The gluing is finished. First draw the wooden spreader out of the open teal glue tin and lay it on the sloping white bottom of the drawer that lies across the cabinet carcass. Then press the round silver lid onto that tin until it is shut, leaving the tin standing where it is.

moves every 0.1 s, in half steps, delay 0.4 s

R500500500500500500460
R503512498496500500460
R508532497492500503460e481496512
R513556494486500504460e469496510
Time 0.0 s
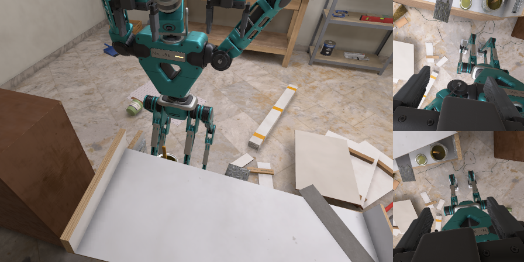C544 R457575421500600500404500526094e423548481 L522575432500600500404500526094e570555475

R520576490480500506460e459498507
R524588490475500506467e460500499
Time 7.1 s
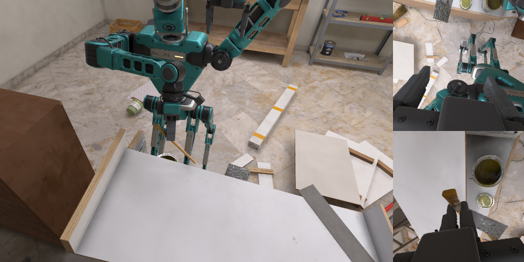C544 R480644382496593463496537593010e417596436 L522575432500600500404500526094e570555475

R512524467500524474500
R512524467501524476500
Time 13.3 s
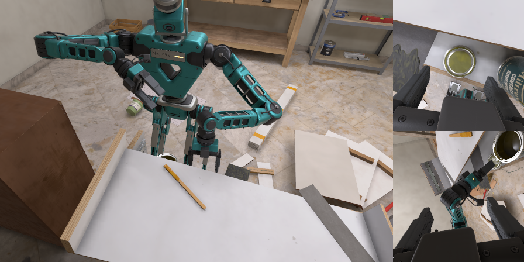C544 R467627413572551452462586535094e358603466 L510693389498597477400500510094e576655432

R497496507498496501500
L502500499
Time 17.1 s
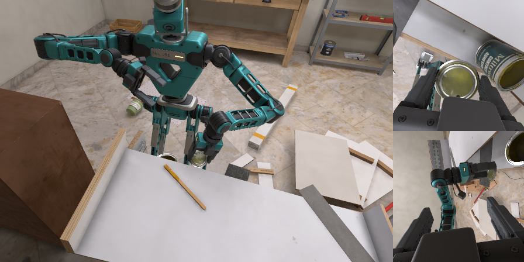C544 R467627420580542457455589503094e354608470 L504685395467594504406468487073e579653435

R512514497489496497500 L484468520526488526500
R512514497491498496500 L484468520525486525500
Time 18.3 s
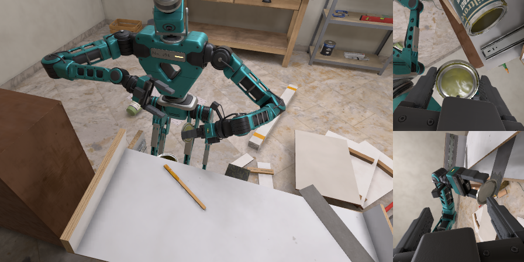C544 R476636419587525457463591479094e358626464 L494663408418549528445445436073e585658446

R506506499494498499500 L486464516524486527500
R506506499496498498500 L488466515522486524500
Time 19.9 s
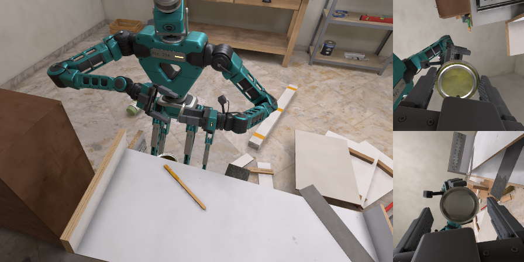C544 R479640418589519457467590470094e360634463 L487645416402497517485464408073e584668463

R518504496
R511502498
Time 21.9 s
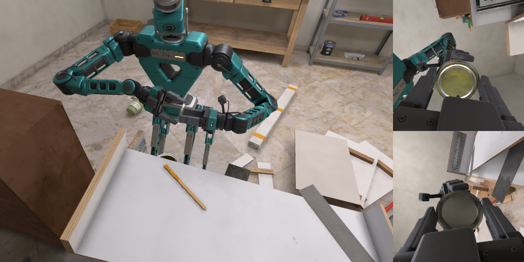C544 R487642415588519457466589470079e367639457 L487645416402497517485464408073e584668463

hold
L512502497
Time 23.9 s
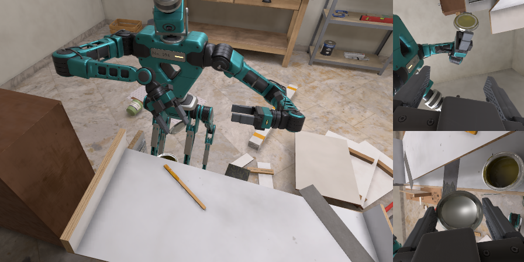C544 R484654405548576457416555503079e385607442 L533635409402497517485464408094e592658470

R474554462514510534500
R470560460512510530500
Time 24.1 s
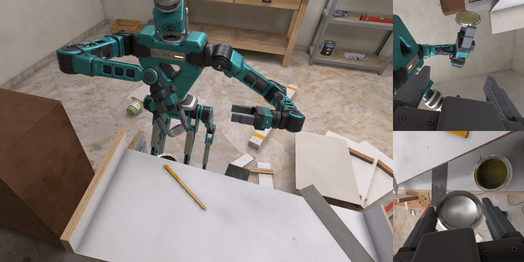C544 R483656403536584459410543509079e391604439 L533635409402497517485464408094e592658469

R471560461511508526500
R475550468508506521500
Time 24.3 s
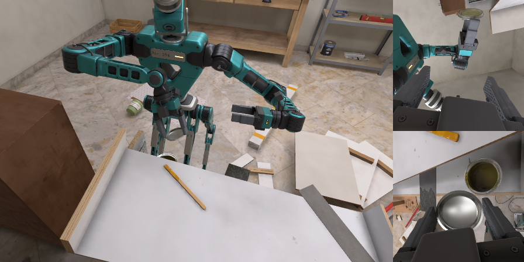C544 R481659401524590463406532515079e396602438 L533635409402497517485464408094e592658469

R482536478504506514500
R489520486501504506500
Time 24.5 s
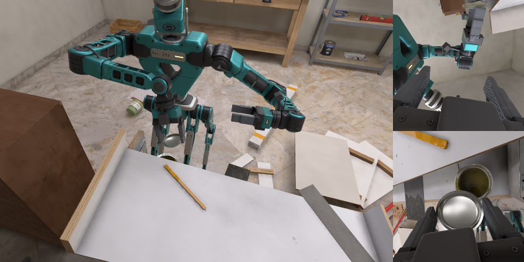C544 R478665397511594467404518520079e403603436 L533635409402497517485464408094e592658470

hold
hold
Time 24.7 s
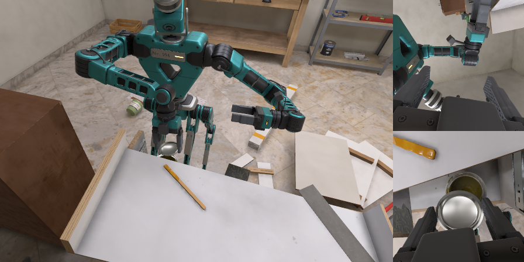C544 R475672392501596471403508524079e407606434 L533635409402497517485464408094e592658470

hold
hold
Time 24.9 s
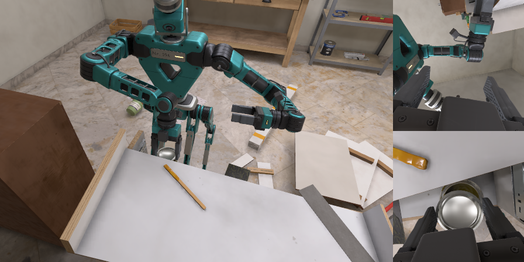C544 R473676390494596473403501526079e410607434 L533635409402497517485464408094e592658470

R497512492501500502500
R495524489
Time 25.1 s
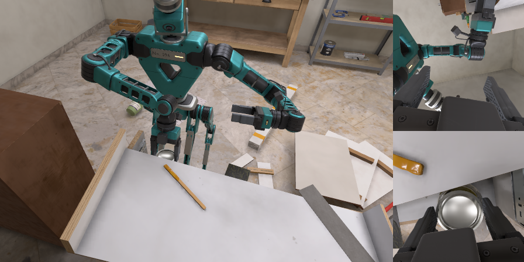C544 R472677389493596474404501527079e411608434 L533635409402497517485464408094e592658470

R496526490
R497520495
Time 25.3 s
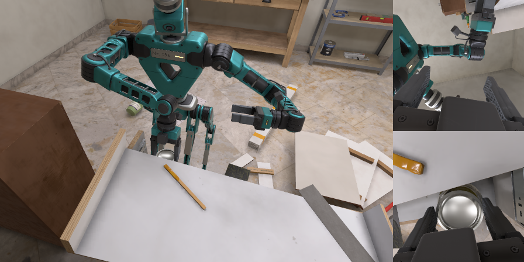C544 R473677389493596473404501526079e411608434 L533635409402497517485464408094e592658470

R500514500
R502510503
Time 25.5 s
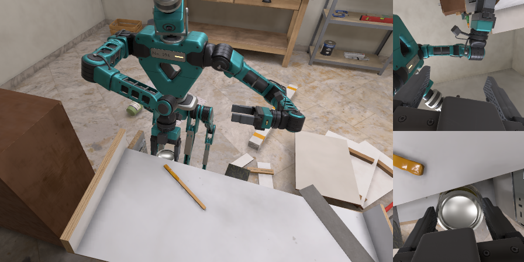C544 R472677389493596473404501526079e411609433 L533635409402497517485464408094e592658469

R501508506
R501506506500500500510
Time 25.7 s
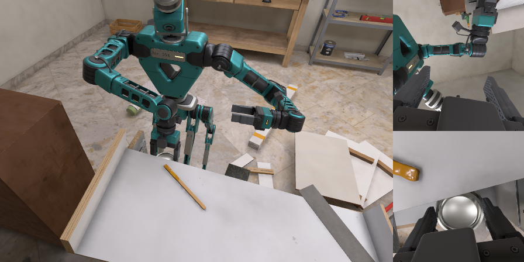C544 R472681387493596474404500527079e412611433 L533635409402497517485464408094e592658469

R499504503
hold
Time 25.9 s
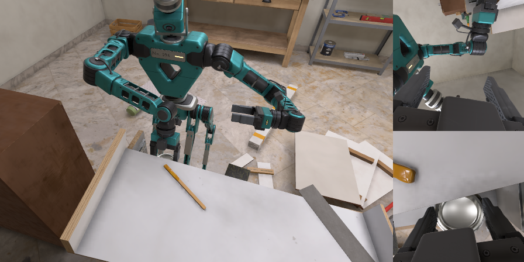C544 R472683387493596474404500526079e412611433 L533635409402497517485464408094e592658470

hold
R500498500
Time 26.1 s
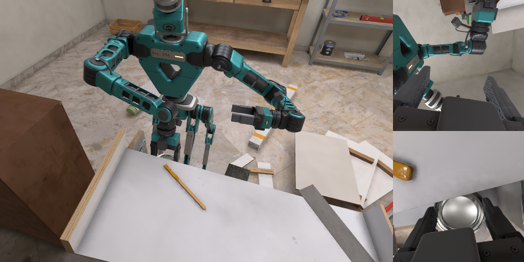C544 R472683388493596474404500526079e412612433 L533635409402497517485464408094e592658469

R500490500
R500482500500500500460
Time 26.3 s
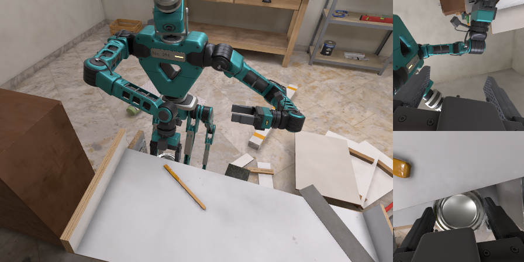C544 R472684388493596474404500526089e412612433 L533635409402497517485464408094e592658469

R499484494500500500460
R497490488498500501460
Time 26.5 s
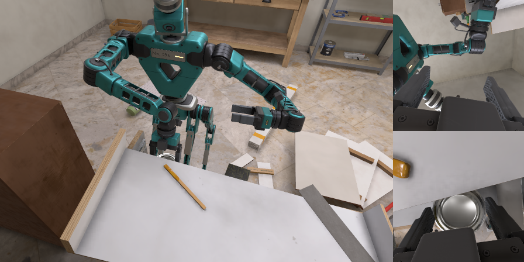C544 R472684388493596474404500526089e412612433 L533635409402497517485464408094e592658469

R498496489498500501465
hold
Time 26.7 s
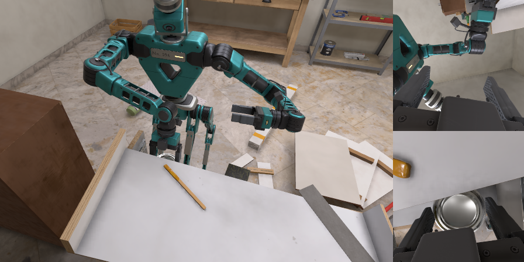C544 R472683388493596474404500526089e412612433 L533635409402497517485464408094e592658469

hold
hold
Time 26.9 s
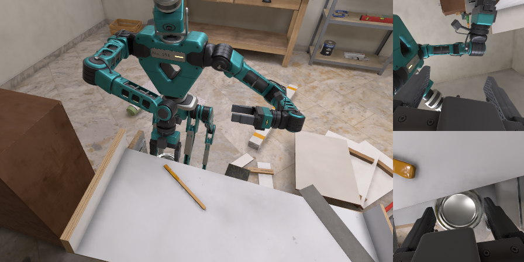C544 R472681388493596474404500526079e411611433 L533635409402497517485464408094e592658469

hold
R500502500
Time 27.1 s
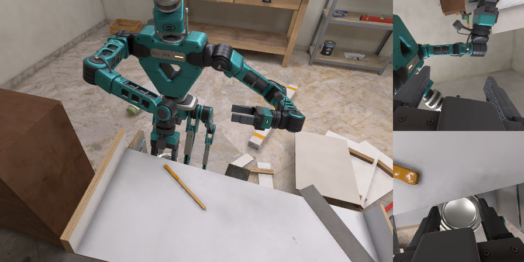C544 R471681386492596473404500526061e412610433 L533635409402497517485464408094e592658469

R500506500
R500512500
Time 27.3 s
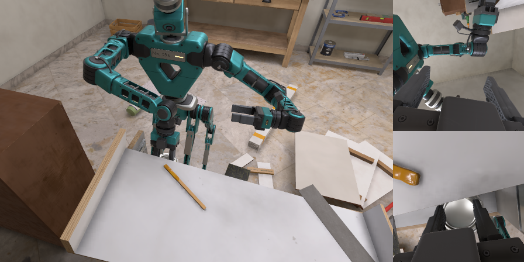C544 R471681386492596473404500526044e412610433 L533635409402497517485464408094e592658469

R501514502
R498514501
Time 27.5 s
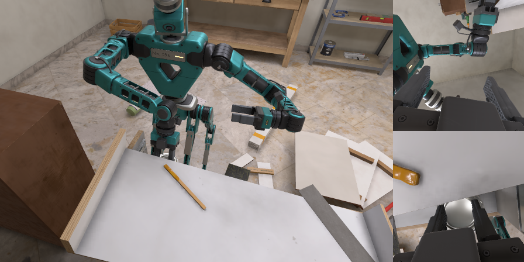C544 R471681386492596473404500526044e412611433 L533635409402497517485464408094e592658469

R498514501
R498514501
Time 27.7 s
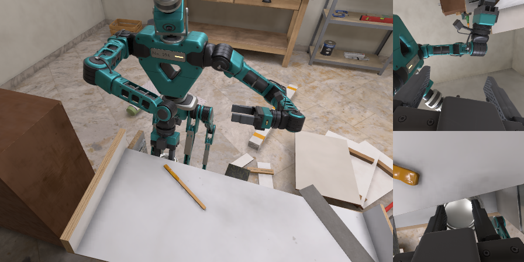C544 R471682386492596473404500526044e412611433 L533635409402497517485464408094e592658469

R498518501
R499524503
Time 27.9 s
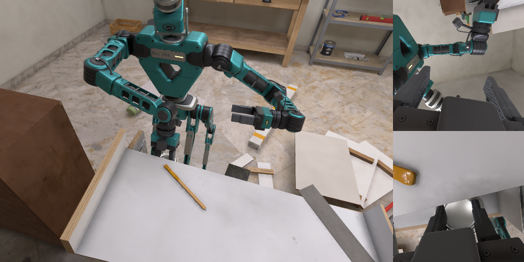C544 R472683387492596473404500526044e412612433 L533635409402497517485464408094e592658469

R499528503
R499534503
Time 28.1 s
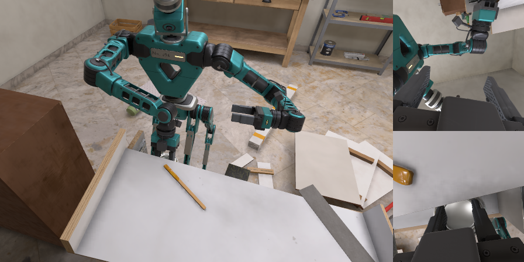C544 R472684387492596473404500526044e412612433 L533635409402497517485464408094e592658470

R499538503
R499542503
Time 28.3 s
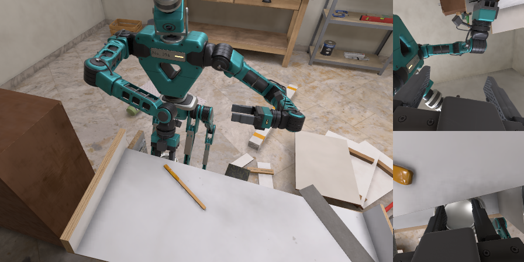C544 R472684387493596473404500526044e412612433 L533635409402497517485464408094e592658470

L500502496500500500500
hold
